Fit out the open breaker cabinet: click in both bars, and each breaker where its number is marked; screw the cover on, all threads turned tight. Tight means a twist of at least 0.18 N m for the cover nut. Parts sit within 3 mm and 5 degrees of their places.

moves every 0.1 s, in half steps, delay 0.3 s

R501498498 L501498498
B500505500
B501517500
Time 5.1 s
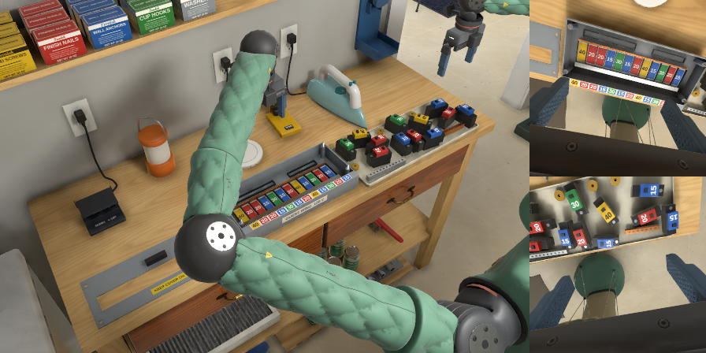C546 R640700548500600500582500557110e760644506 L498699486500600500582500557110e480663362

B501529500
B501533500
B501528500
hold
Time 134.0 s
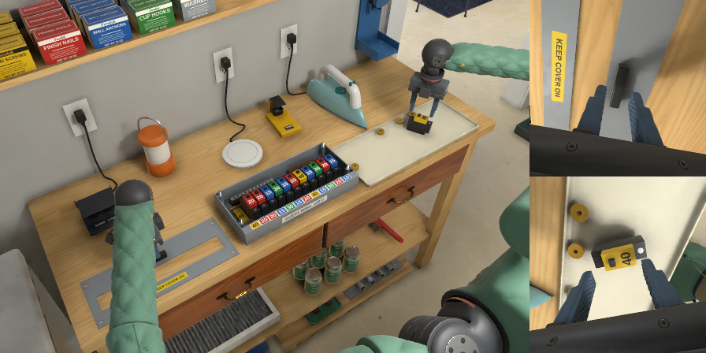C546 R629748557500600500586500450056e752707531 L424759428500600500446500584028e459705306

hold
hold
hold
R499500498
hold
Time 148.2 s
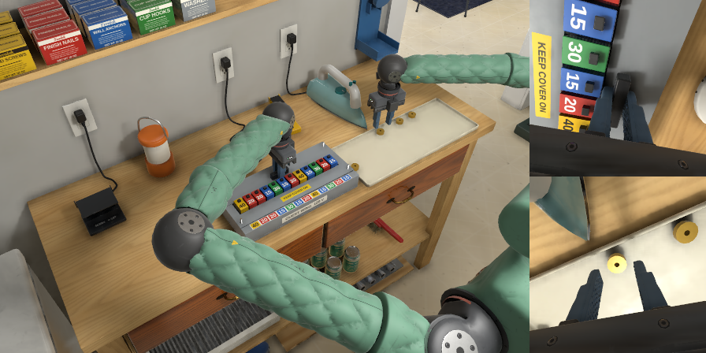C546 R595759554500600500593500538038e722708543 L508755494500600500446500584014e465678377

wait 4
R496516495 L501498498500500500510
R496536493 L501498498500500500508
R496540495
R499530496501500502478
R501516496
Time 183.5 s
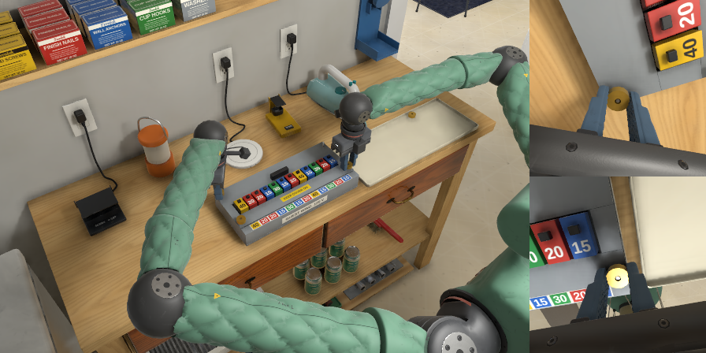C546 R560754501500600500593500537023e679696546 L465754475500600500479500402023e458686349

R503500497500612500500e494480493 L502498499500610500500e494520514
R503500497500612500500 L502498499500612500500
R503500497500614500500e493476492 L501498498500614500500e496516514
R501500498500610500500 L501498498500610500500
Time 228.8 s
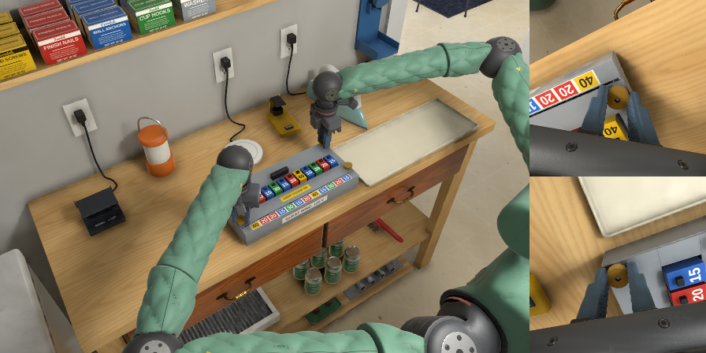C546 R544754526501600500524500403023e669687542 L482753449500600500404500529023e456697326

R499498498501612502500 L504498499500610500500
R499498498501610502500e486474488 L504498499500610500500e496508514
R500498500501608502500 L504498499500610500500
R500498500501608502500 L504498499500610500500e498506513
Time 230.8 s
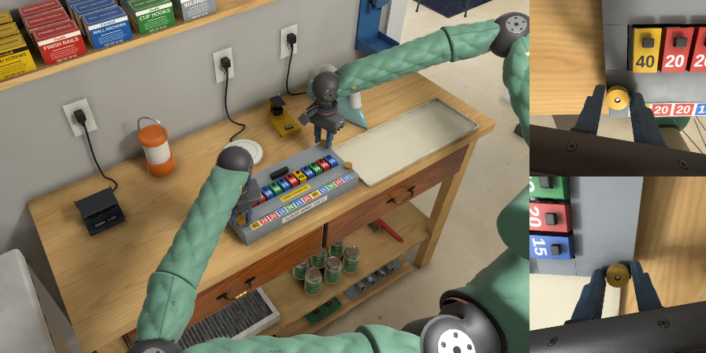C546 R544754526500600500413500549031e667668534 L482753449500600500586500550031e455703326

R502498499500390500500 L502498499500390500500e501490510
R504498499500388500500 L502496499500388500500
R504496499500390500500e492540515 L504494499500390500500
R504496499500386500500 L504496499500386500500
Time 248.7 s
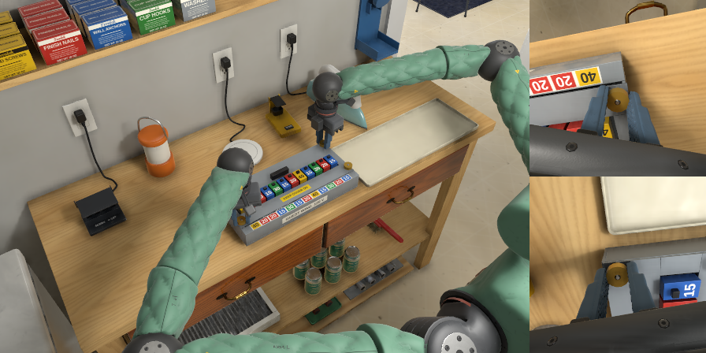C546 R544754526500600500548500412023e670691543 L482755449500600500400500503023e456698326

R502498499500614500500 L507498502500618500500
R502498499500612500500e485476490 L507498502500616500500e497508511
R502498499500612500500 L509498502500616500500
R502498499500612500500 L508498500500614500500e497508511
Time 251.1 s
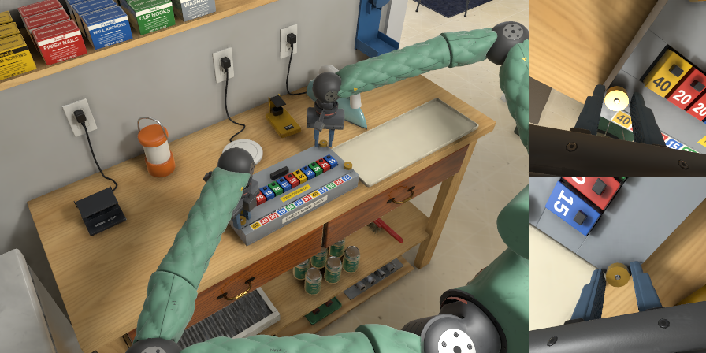C546 R544754526500600500401500489031e669676538 L482755449500600500543500590031e455702326

R501498498500386500500 L504496499500386500500e501490510
R504498499500388500500 L504496499500388500500
R504498501501390502500e493534511 L502496501501390502500e500490513
R504496499501388502500 L502498499500390500500
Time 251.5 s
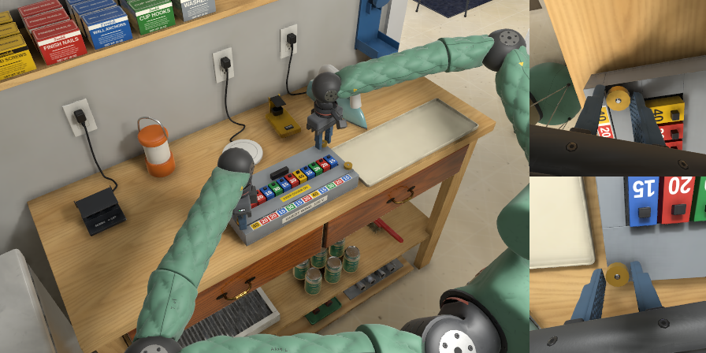C546 R544754526501600500441500419031e669683541 L482755449500600500462500592031e455700326

R504498499500390500500 L504496499500390500500e501490510
R502498499500390500500 L502496499500390500500
R502498499500390500500e488532508 L502496499500388500500e502488512
R502498499500390500500 L502498499500388500500
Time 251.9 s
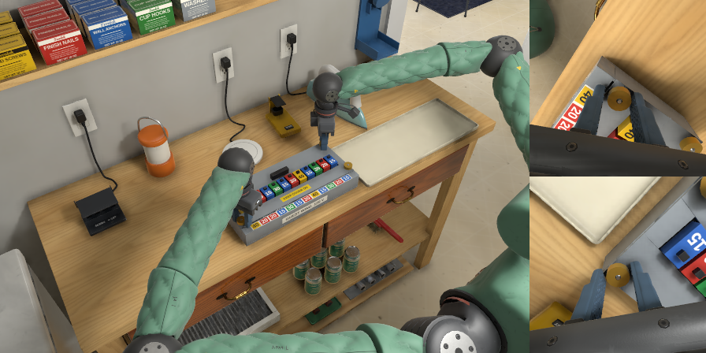C546 R544754526500600500520500402031e670689543 L482755449500600500406501535031e456698326

R504496499500388500500e487528506 L504496499501388502500
R504498499500388500500 L504496499500390500500e502488512
R502496499500388500500 L504494499500390500500
R502498499500388500500 L502496499500388500500
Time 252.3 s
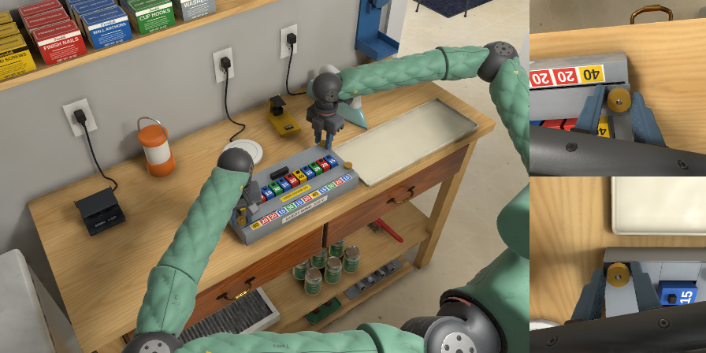C546 R544755526500600500585500448031e670695544 L482755449500600500411500455031e456696326

R502500499500392500484e488528503 L502498499500392500484e502488514
R502498499500420500500 L502498499500420500500
R504496499500464500500 L504494499500464500500
hold
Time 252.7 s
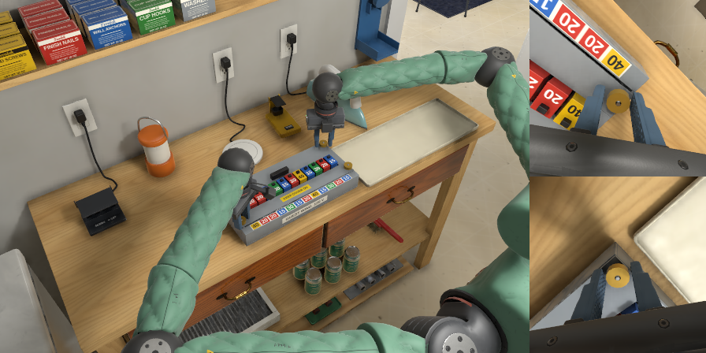C546 R544755526500600500596500526027e669699545 L482755449500600500471500404030e457694325

hold
hold
R504496499500546500500 L504496501500546500500
R503496497500590500500e489490497 L504496501500592500500e496508516
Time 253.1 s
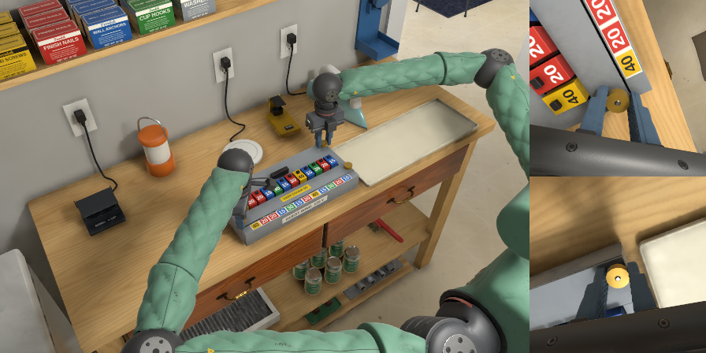C546 R544755526500600500591500541024e669700546 L482755449500600500487500401025e457693325

R503496497500610500500 L504496501500612500500
R503496497500608500500e488484495 L504496501500610500500
R501496498500612500500 L504496501500614500500
R501496498500612500500e488482493 L504496501500612500500e496508516
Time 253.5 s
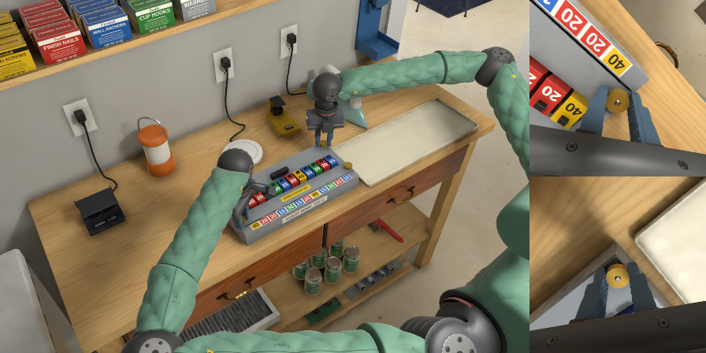C546 R544755526500600500600500491024e670697545 L482755449500600500440500420025e457695325

R501496498500610500500 L504496501500610500500
R501496498500610500500e486480494 L505496503500612500500e496508514
R501496498500612500500 L505496503500614500500
R501496498500610500500 L505496503500612500500e496508514
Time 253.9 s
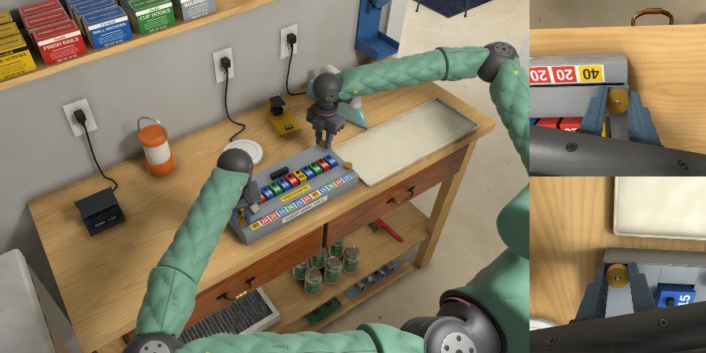C546 R544755526500600500561500421024e670693544 L482755449500600500401500488025e456697326

R501496498500612500500e485478490 L507496502502614499500
R499496498500610500500 L507496502502614499500
R499496498501610502500 L507496502500614500500e496510514
R500496500501612502500 L507496502500612500500
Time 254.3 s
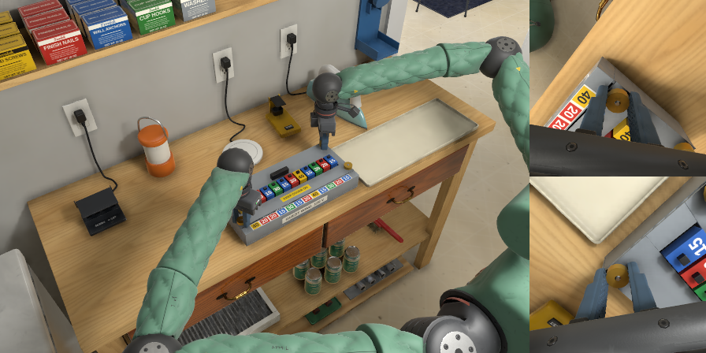C546 R544755526500600500484500401024e670687542 L482755449500600499423500564025e456699326

R502496499501602502500e485476490 L507496502499602498500e497508511
R500496500500578500500 L509496502499580498500
R500496500500562500500 L508496500499566498500
R500496500501554502500 L508496500499558498500
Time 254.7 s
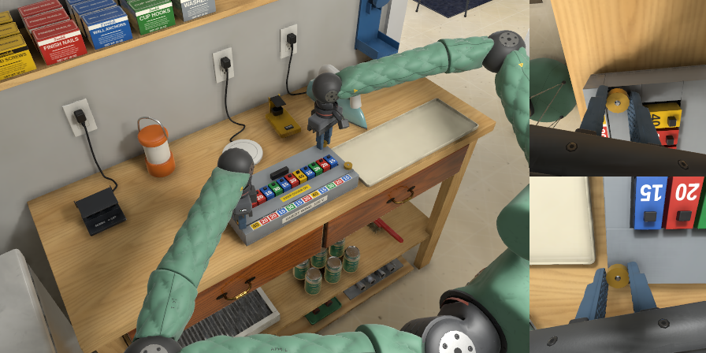C546 R544755526500600500419500441024e669681540 L482755449499600500490500600025e455701326

R502496499501552502500 L508496500499556498500e498504513
R502496499500552500500 L508496500499554498500e498502515
R502496499500548500500 L508496500500550500500e498502515
R502496499502534499500 L506496500500536500500e498504513
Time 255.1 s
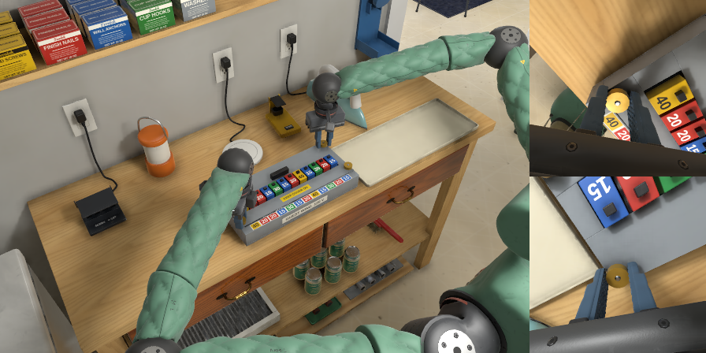C546 R544755526500600500402500480024e669678539 L482755449499600500533500594025e455702326

R504498499500484500500 L502496499500484500500
hold
hold
hold
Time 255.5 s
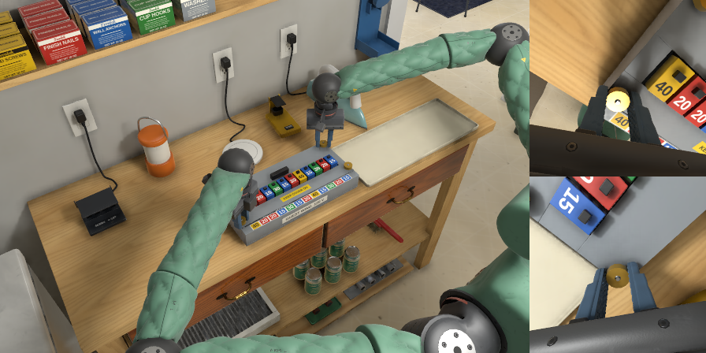C546 R544755526501600500400501497024e668676538 L482755449500600500548500588025e455702326

hold
L500496500500520500500
L500496500500542500500
L502496499501552502500e499500511
L504496499501550502500
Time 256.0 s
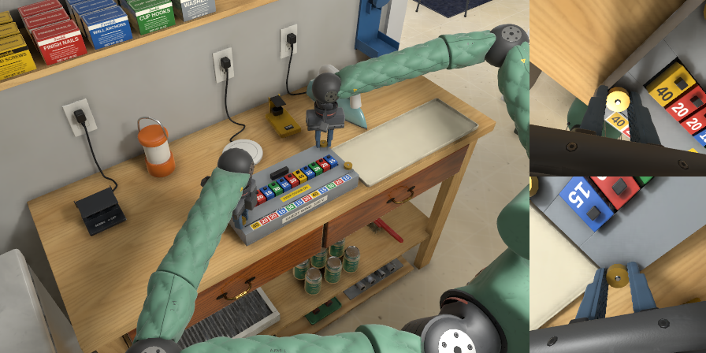C546 R544755526500600500400500491024e668677538 L482755449500600500544500590025e455703326

L504496499500536500500
L502496499500524500500
R504498499500500500500 L502496499500500500500
hold
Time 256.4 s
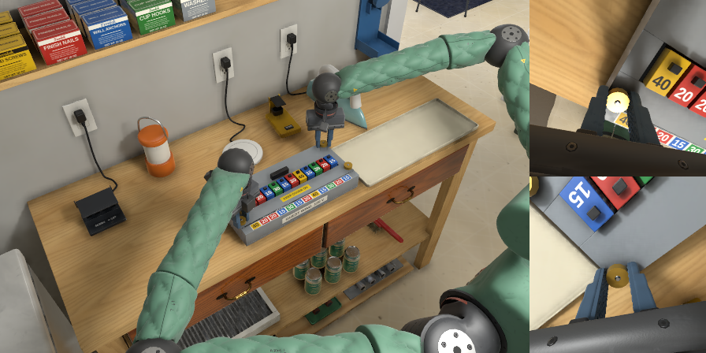C546 R544755526500600500400500491024e669677538 L482755449499600500571500570023e455703326

hold
hold
hold
R504498499500510500500 L504496499500512500500
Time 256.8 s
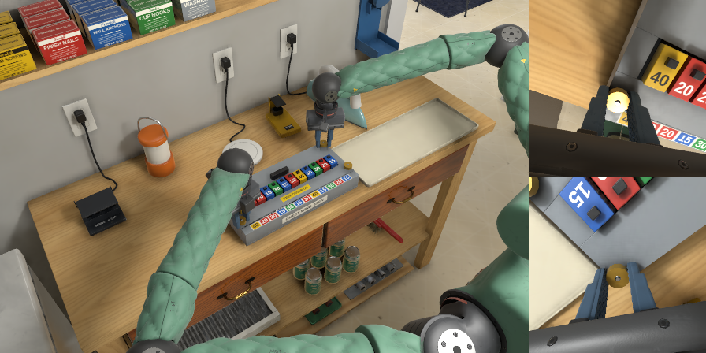C546 R544755526500600500400500491024e669677538 L482755449500600500573500568023e455703326

R504498499500516500500 L504496499500522500500
R502498499500514500500 L504496499500520500500
hold
hold
hold
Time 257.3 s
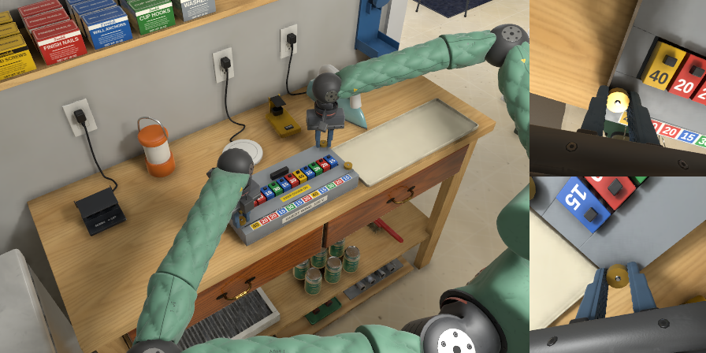C546 R544755526500600499400500498024e669676538 L482755449500600500579500562023e454704326

hold
R504498499500518500500
R502496499500538500500
R502496499500546500500
R502496499500548500500
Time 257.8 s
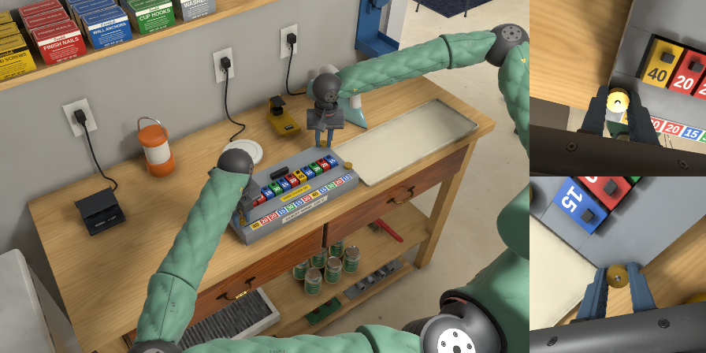C546 R544755526500600499400500501024e668676538 L482755449500600500580500560023e454704326

R504498499500500500500 L502496499500500500500
hold
hold
hold
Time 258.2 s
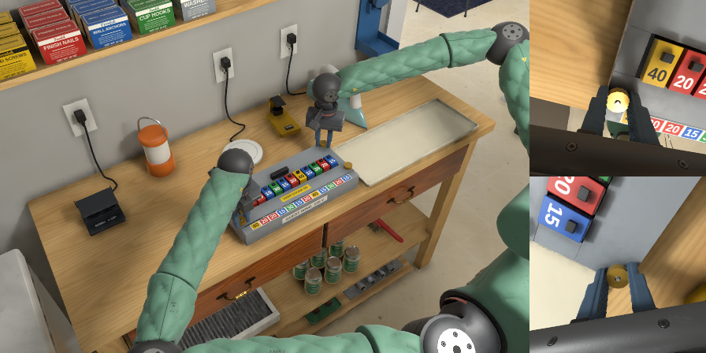C546 R544755526500600499405500531023e668674537 L482755449500600500580500560023e454704326

hold
R502498499500500500500
R502498499500512500500
R504498499500524500500
R504498499500520500500
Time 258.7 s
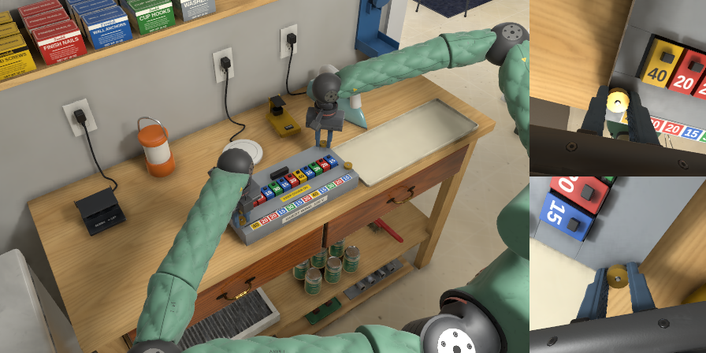C546 R544755526500600499402500522023e668675537 L482755449500600500580500560023e454704326

R504498499500510500500
hold
hold
R504498499500502500510 L502496499500500500510
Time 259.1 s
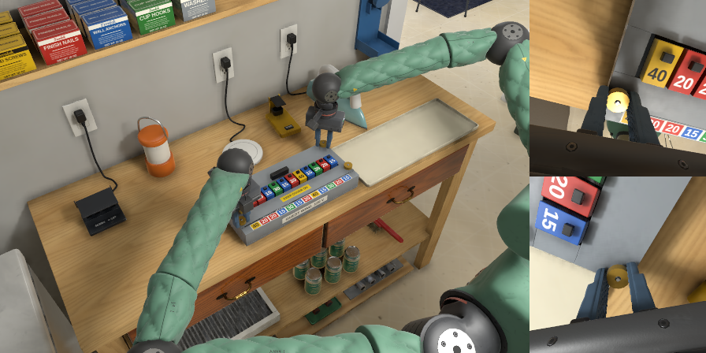C546 R544755526500600499405500532023e668674537 L482755449500600500580500560023e454704326

hold
hold
R502496499
R502482499 L504484499
R502460499 L504460499
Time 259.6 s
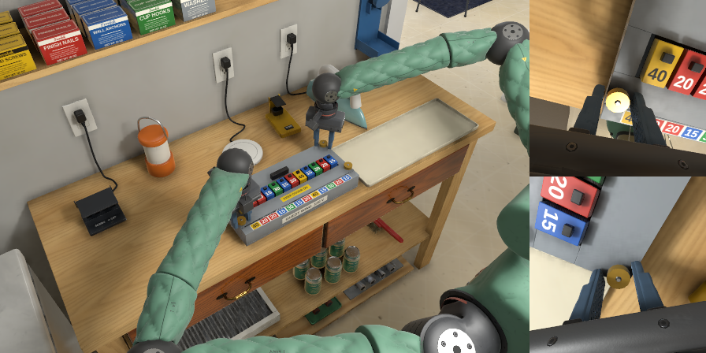C546 R544755526500600499405500533033e668674537 L482755449500600500580500560033e454704326

R512432492e501476489 L506432492
R527408477e516462483 L508408479
R547408455502500501537 L508402458500500500537
R569430429 L512412434e511486459
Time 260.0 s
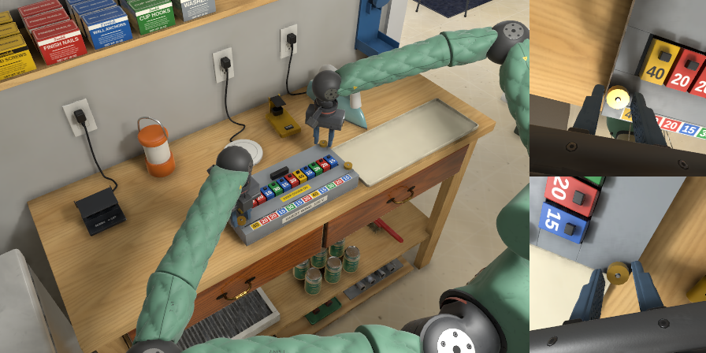C546 R544750526500600499406501533033e670671536 L482750449500600500580500560033e455702326

R580450418 L513434431e510494455
R584458417498500499500 L511454445498500501500
R571468431 L505474469
R554478449 L503490489
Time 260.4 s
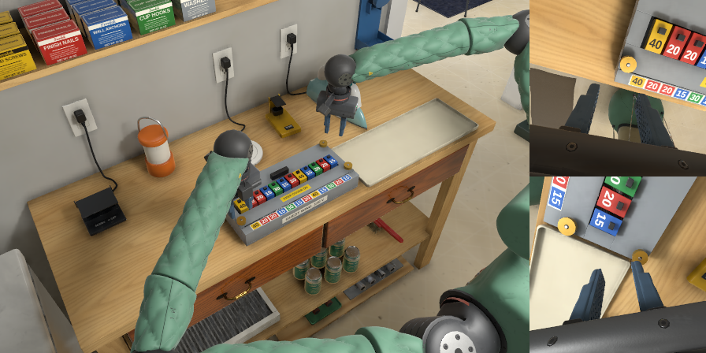C546 R555733514499600501406499533052e682661532 L483732439500600501580499560065e457699316

R532486467
R516492485 L502498499
hold
hold
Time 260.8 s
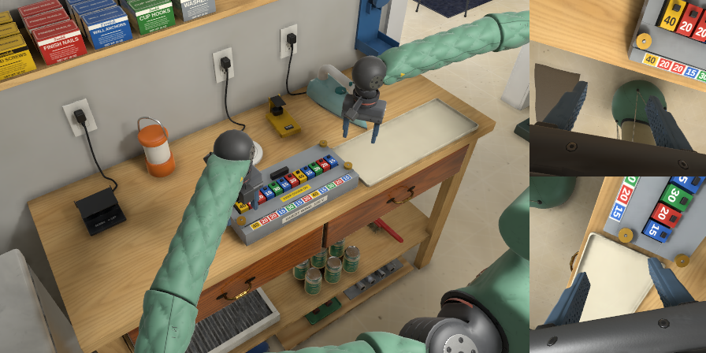C546 R568727501500600500406500533070e691658530 L484727433500600500580500560070e458700313

hold
L521504523500500500460
L538512551500502500460
L555520580500504500460e490472593
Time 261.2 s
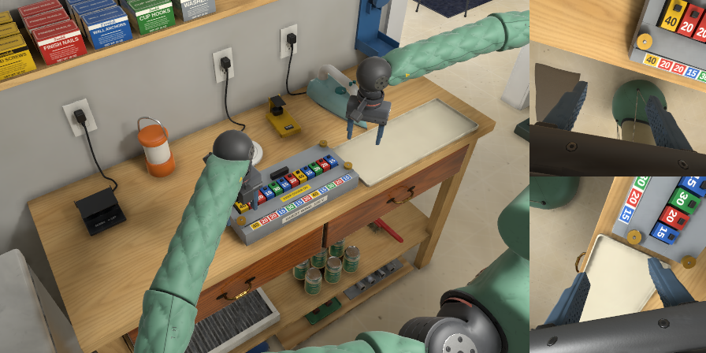C546 R569727500500600500406500533070e692658530 L484727433500600500580500560070e458700313

L566524597500504500460e493464611
L575526605500502500460e496466626
L575526605501502502470e501472631
L575526603502504501500e508476631
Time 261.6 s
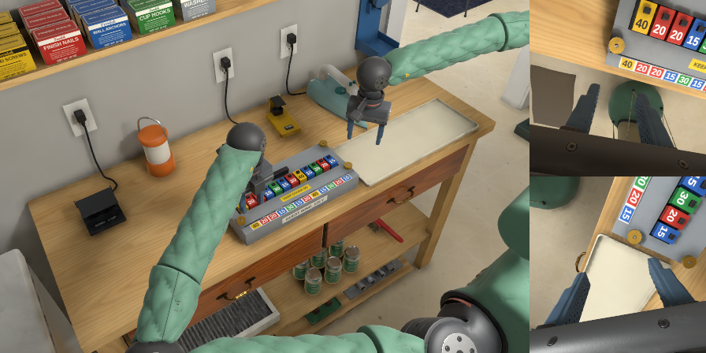C546 R569727500500600500406500533070e692658530 L494732448500600499581500558030e456694330

L575530605502504499500e513482636
L569532598502504499500e515492627
L562540590e516504618
L542544558502502499500e511514580
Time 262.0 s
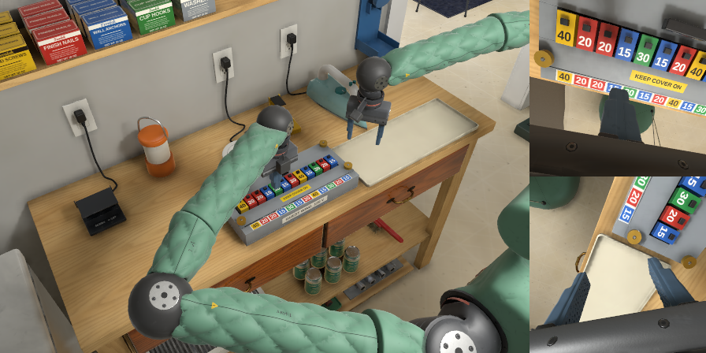C546 R569727500500600500406500533070e692658530 L509738471500600499582501557000e458688356

L523546529e504520547
L508526506
hold
hold
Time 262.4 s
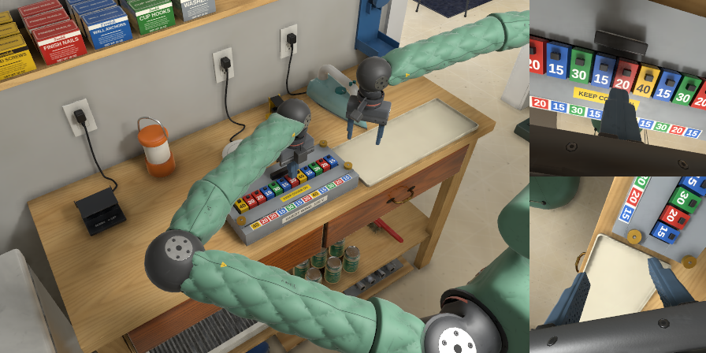C546 R569727500500600499406500533070e691658530 L519748485500600499583500555000e460688373

hold
hold
hold
L500498500
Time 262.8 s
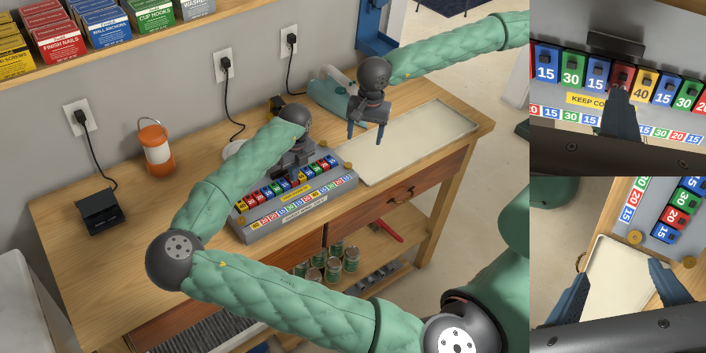C546 R569727500500600500406500533070e692658530 L519749485500600500583500555000e460689373

hold
hold
hold
L502506501
